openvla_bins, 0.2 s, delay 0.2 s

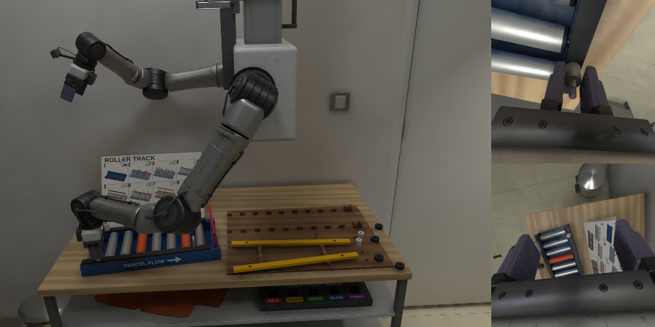R -583 -237 1349, -48 82 31, -3 -37 93, 94. L -474 285 1278, 3 93 38, 23 36 -90, 22. Base. Camera 810, -3 -93 -37

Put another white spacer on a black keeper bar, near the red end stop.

128 128 128 128 128 128 255 128 127 127 128 128 128 78 128 128 128
